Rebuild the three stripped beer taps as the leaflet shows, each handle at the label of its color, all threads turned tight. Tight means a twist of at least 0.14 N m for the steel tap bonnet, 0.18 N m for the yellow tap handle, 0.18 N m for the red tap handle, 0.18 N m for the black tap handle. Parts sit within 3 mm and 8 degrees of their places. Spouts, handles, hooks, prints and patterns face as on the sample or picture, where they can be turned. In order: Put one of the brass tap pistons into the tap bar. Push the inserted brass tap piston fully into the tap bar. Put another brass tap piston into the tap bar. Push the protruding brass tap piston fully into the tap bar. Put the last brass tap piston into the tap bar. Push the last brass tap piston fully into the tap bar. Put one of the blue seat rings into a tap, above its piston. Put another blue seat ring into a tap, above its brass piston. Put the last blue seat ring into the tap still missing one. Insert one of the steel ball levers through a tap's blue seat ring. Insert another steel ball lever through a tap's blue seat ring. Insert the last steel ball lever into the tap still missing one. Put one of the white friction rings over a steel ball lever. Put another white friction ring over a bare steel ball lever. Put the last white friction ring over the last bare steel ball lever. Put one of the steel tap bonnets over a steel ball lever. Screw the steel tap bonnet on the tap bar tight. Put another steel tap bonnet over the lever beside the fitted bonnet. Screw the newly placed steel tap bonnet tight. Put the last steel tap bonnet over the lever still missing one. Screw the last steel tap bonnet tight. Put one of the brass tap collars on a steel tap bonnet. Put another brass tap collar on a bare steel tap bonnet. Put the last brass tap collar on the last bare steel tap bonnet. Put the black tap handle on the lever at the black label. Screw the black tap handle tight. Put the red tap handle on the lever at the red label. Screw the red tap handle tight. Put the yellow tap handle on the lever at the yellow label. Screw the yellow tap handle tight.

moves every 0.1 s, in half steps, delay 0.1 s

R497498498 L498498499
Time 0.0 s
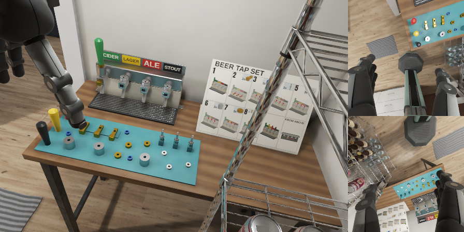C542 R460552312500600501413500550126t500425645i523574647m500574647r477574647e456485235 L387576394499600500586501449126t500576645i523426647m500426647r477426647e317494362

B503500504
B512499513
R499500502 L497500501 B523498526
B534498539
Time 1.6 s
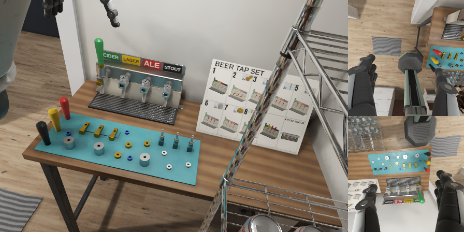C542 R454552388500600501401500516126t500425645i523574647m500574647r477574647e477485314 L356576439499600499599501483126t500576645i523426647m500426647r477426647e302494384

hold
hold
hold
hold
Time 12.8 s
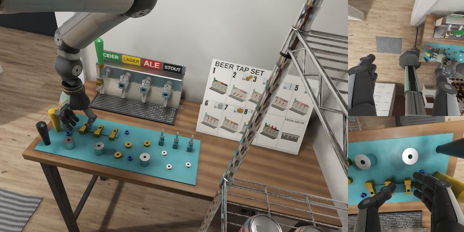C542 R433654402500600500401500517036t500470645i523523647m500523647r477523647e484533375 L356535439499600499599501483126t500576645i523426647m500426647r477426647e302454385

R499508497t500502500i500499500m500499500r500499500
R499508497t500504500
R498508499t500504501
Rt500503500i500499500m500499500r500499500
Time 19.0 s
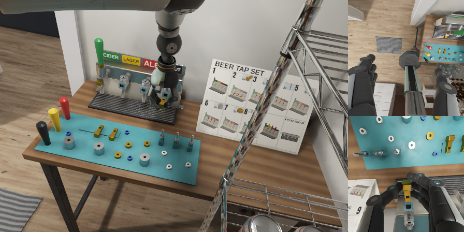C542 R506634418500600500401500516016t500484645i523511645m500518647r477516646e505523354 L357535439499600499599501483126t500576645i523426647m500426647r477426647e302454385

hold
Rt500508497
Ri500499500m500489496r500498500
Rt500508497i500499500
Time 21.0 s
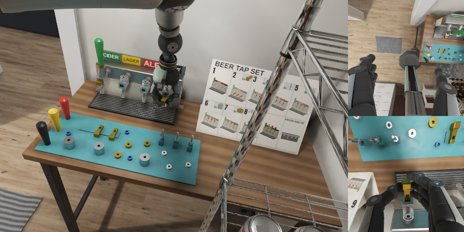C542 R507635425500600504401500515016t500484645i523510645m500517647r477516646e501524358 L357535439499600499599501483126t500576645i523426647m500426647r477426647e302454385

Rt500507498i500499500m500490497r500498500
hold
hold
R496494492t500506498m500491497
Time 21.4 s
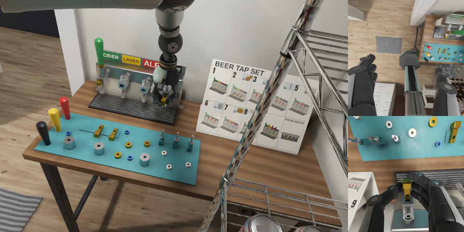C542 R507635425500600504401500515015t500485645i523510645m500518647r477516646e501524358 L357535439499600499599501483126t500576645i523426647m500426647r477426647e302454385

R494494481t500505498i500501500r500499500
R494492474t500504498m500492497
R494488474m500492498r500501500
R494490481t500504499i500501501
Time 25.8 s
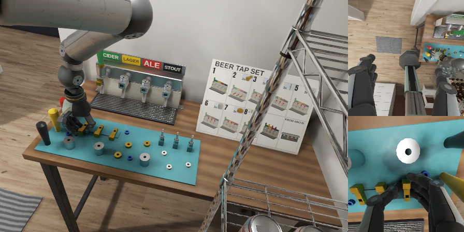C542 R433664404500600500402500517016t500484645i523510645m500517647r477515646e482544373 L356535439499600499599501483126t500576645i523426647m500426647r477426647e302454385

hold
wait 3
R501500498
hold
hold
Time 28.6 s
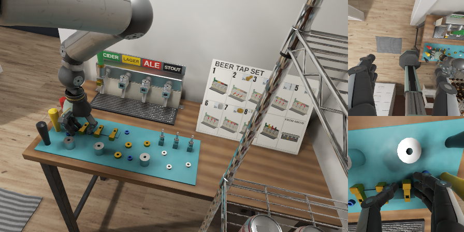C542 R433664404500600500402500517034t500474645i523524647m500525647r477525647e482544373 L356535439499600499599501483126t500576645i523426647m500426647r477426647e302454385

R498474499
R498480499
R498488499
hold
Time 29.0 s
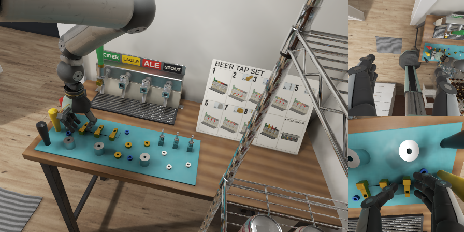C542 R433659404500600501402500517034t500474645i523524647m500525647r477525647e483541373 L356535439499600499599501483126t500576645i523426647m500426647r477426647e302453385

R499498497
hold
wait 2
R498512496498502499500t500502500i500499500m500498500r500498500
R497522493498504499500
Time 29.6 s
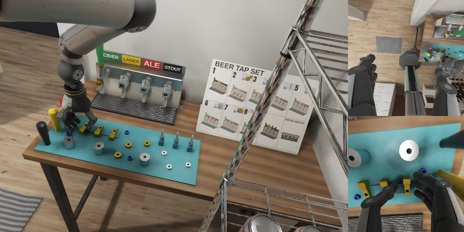C542 R433659404500600500402500518034t500474645i523524647m500525647r477525647e483541374 L356535439499600499599501483126t500576645i523426647m500426647r477426647e302453385

R497524493500504500500
R499518497i500499500
hold
hold
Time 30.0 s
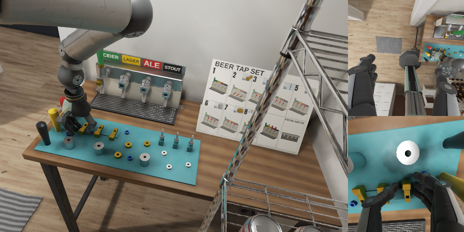C542 R433664404500600500402500520030t500475645i523523647m500524647r477523647e482544373 L356535439499600499599501483126t500576645i523426647m500426647r477426647e302453385

hold
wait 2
Rt500504500i500496500m500495500r500496500
Rt500506500i500495500m500494500r500495500
Ri500495500m500494500r500499500
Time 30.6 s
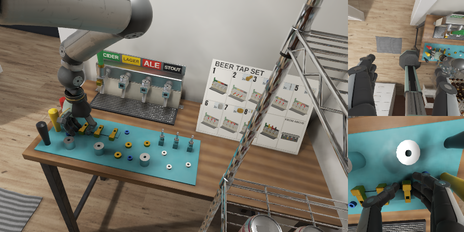C542 R433664404500600500402500520027t500477645i523521647m500521647r477522647e482544373 L356535439499600499599501483126t500576645i523426647m500426647r477426647e302453385

Rt500506500i500495500m500494500
Rt500502499i500499500m500498499r500498499
Rt500508497i500497499m500495498r500493498
Rt500517492i500492497m500491496r500488496
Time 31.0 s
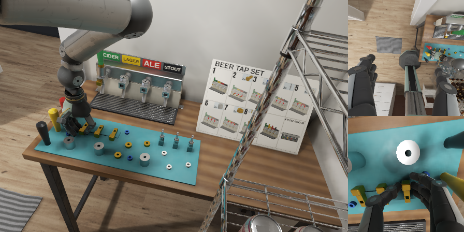C542 R433664404500600500402500520017t500482645i523517647m500517647r477522647e482544373 L356535439499600499599501483126t500576645i523426647m500426647r477426647e302453385

Rt500523488i500489495m500486494r500484494
R504486498t500520490m500485494r500484495
R513462499t500516492i500494498m500480493r500483495
R535448502t500514494m500477492r500489497
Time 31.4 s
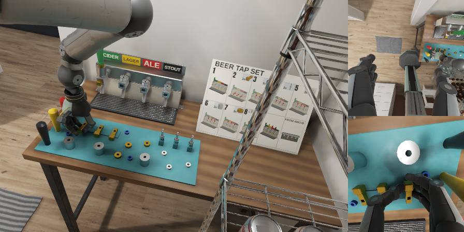C542 R434662404500600500402500520014t500489642i523507642m500521647r477517646e482544373 L356536439499600499599501483126t500576645i523426647m500426647r477426647e302453385

R567452505
R590460506t500513494i500500501m500478492r500491497e554456464
R599462507500498500500t500513494i500502501m500480492r500492497
R598464509t500511495i500503501m500482493r500494498
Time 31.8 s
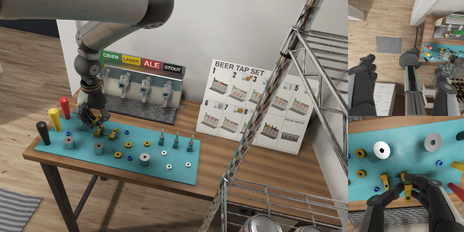C542 R452651405500600500402500519014t500488643i523505643m500519647r477516646e495533365 L357535439499600499599501483126t500576645i523426647m500426647r477426647e302453385

R599464507t500510496m500483494
R599464507t500509497i500502501r500495499
R598464509500498500500i500502501
R596464508t500509497e524470468
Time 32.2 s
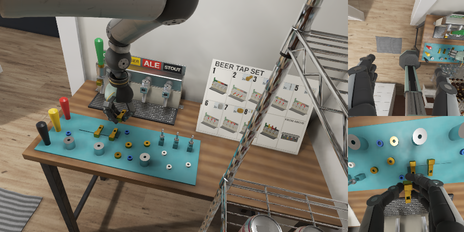C542 R472645407500600500402500519014t500487644i523508644m500519647r477516646e502529357 L357535439499600499599501483126t500576645i523426647m500426647r477426647e302453385

R598464509t500508496m500485494r500497498
R596464512t500508497i500502501m500488496r500498499
R595464517t500507497i500502501m500489496r500499499
R578470527501498498500m500487495
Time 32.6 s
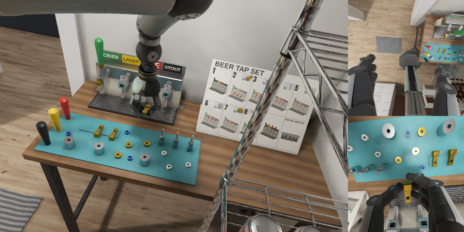C542 R496636410499600500402500518015t500486644i523510645m500518647r477516646e507522349 L357535439499600499599501483126t500576645i523426647m500426647r477426647e302454385

R556478538
R537486542t500508497i500499500m500486495r500497499
R516492537t500509497
R503496524m500485495
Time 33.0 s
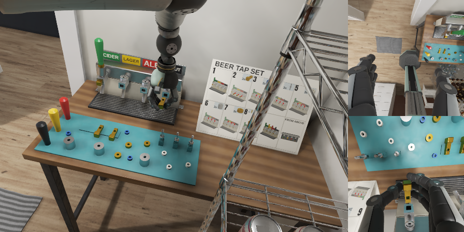C542 R506634418500600500401500517015t500485644i523510645m500518647r477516646e504522354 L357535439499600499599501483126t500576645i523426647m500426647r477426647e302454385

hold
hold
Rt500509497m500486495r500498500
Rt500508497i500501500m500487496
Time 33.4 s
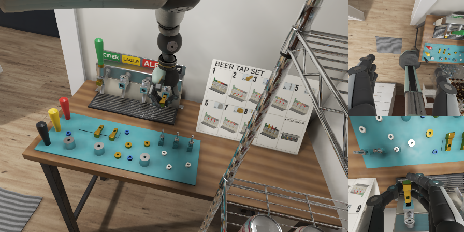C542 R506634420500600500401500517015t500485644i523509645m500518647r477516646e504522355 L357535439499600499599501483126t500576645i523426647m500426647r477426647e302453385

Rm500488496
Rt500507497m500490496
Rt500506498i500501500r500499500
Rm500489496
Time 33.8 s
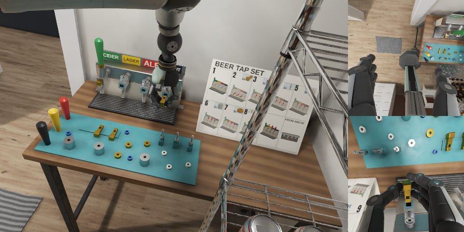C542 R506634420500600500401500517015t500485644i523510645m500518647r477516646e504522355 L357535439499600499599501483126t500576645i523426647m500426647r477426647e302454385

R497496498m500487495
Rm500488496
R497496498
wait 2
Rt500506498i500501501
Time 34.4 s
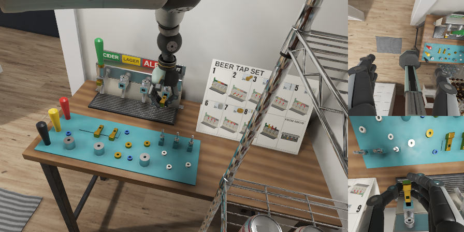C542 R506634420500600500401500517015t500485645i523511645m500518647r477516647e504522355 L357535439499600499599501483126t500576645i523426647m500426647r477426647e302453385

hold
Rr500500499
Rm500490497
Rt500505498m500491497
Rm500489496
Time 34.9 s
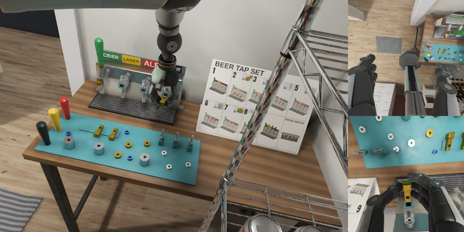C542 R506634420500600500401500517015t500484645i523512646m500517647r477516646e504522355 L357535439499600499599501483126t500576645i523426647m500426647r477426647e302453385

R497498501r500497499
R499502509503498499500t500506498i500499499r500496499
R500506517506496499500t500507497
R501504516506498499500t500508497m500488496
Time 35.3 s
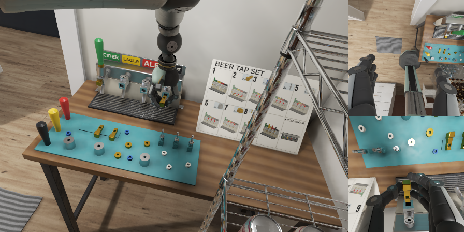C542 R506634421500600501401500516015t500484645i523511645m500517647r477515645e503523356 L357535439499600499599501483126t500576645i523426647m500426647r477426647e302454385

R500500510
R498498506
R498498506
R499498504
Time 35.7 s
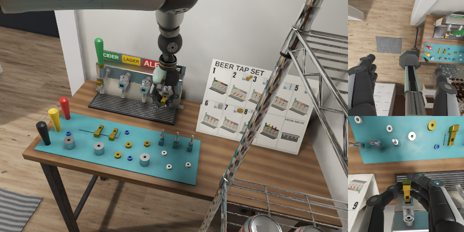C542 R507635424500600503401500515015t500484645i523511645m500517647r477515645e502524358 L357535439499600499599501483126t500576645i523426647m500426647r477426647e302453385

R498500503
R499498504
R499496504e490498515
hold
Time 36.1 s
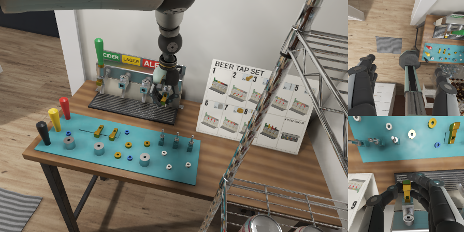C542 R507635425500600503401500515015t500484645i523511645m500517647r477515645e501524359 L357535439499600499599501483126t500576645i523426647m500426647r477426647e302454385

hold
hold
hold
R499496502
R498496506
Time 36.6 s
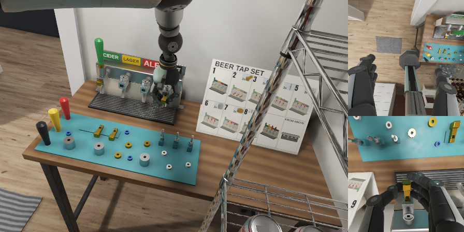C542 R507635426500600503401500515015t500484645i523511645m500517647r477515645e501524360 L357535439499600499599501483126t500576645i523426647m500426647r477426647e302454384

R500498507
R501498506
R498496503
R497496501
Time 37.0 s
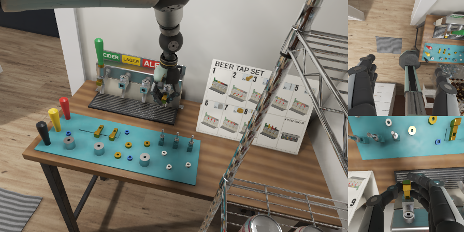C542 R507635427500600503401500515015t500484645i523511645m500517647r477515646e499524361 L357535439499600499599501483126t500576645i523426647m500426647r477426647e302454384

hold
R498498499
hold
hold
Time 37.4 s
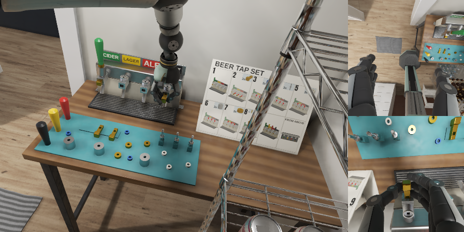C542 R507635428500600503401500515015t500484645i523511645m500517647r477515646e499524361 L357535439499600499599501483126t500576645i523426647m500426647r477426647e302454384

Rt500491500i500492498m500510500r500510500
Rt500481499m500511499
Rt500483498r500510499
Rt500487499m500511499r500513500
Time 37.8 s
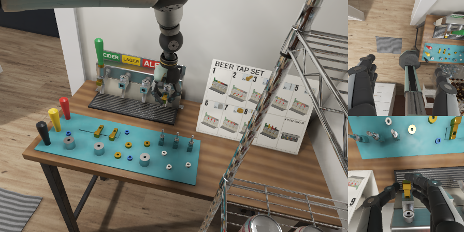C542 R507635428500600503401500515036t500472644i523504643m500526646r477523645e499524361 L357535439499600499599501483126t500576645i523426647m500426647r477426647e302454384

Rt500498501m500505501r500512501
Rt500503501m500502501
Rr500504501
Rt500504500
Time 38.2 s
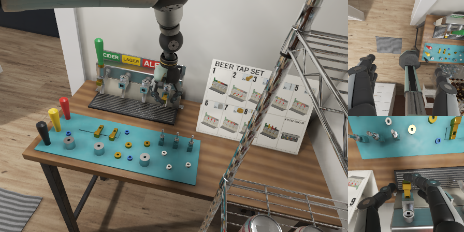C542 R507635428500600503401500516043t500470645i523503643m500531647r477534646e499524361 L357535439499600499599501483126t500576645i523426647m500426647r477426647e302454384

Rm500499500
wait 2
R500498510
R501498523
R501496530
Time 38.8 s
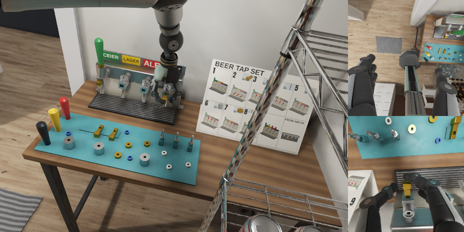C542 R508635430500600503401500516040t500472645i523503643m500530647r477535646e497525364 L357535439499600499599501483126t500576645i523426647m500426647r477426647e302454384

R501496530
R501496523i500499500
R499498512
hold
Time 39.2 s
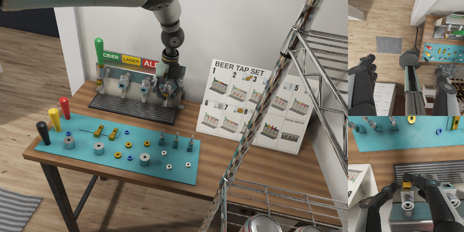C542 R508635436500600503401500516040t500472645i523503643m500530647r477535646e492527369 L357536439499600499599501483126t500576645i523426647m500426647r477426647e302454384

R498496499
R498496499i500501501
hold
hold
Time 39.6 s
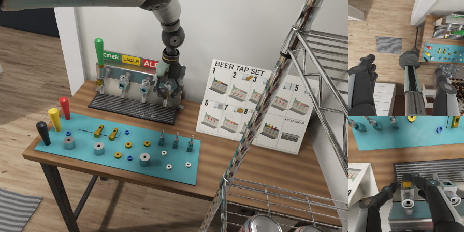C542 R509635436500600503401500516040t500472645i523503643m500530647r477535646e492527369 L357535439499600499599501483126t500576645i523426647m500426647r477426647e302454384

R492496473t500499500i500527503m500497500r500492500
R488496446i500531503
R483496425i500524502
R468496423i500507500e544482443
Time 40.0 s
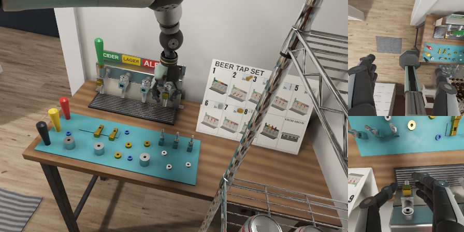C542 R507635429501600503401500515038t500472645i523525647m500528647r477529647e497525363 L357536439499600499599501483126t500576645i523426647m500426647r477426647e302454385

R442508436i500499500e526494465
R417522458e506508492
R403530465497500501500i500498500e494518508
R400530468e489518517
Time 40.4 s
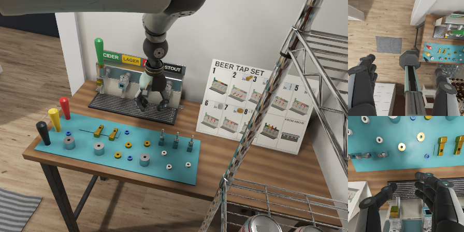C542 R491639416501600503401500515038t500471645i523528646m500527647r477527647e504524354 L357535439499600499599501483126t500576645i523426647m500426647r477426647e302454385

R403530465497500501500
R408528464
R404528463499502502500
R404528466499502502500
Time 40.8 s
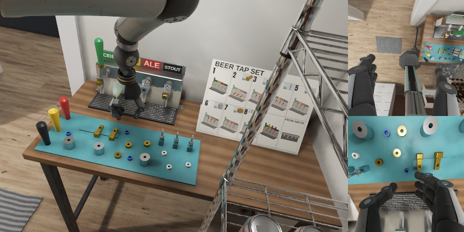C542 R473645410501600502401501516038t500471645i523527646m500527647r477527647e502527357 L357535439499600499599501483126t500576645i523426647m500426647r477426647e302454384

R408528468497500501500
R412530469e467524533
R428532475e467524531
R446532480
